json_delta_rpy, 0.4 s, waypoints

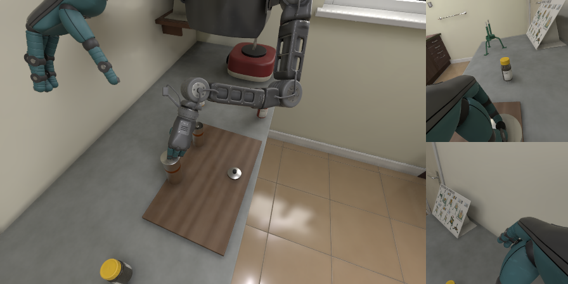R 698 -45 503, 39 25 -89, 41 -91 -7, 96, tips 15 -12 123, 21 106 124, 4 106 125, -13 107 122. L 572 0 169, 14 -33 -93, -94 -34 -2, 4, tips 15 -32 124, 16 -57 126, 7 -45 63, -10 -43 56. Base. Camera 890 261 681, -62 -22 -76, -34 94 1

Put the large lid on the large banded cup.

{"left": {"position": {"x": 0.5, "y": -0.3, "z": -5.1}, "grip": 0.00, "thumb": {"thumb_x": 2.2, "thumb_y": -8.9, "thumb_z": -2.4}, "index": {"index_x": 1.5, "index_y": 8.2, "index_z": -2.6}, "ring": {"ring_x": 0.0, "ring_y": 0.4, "ring_z": 0.3}}, "base": {"forward": 0.1, "left": 0.0, "turn_left": 0.0}}
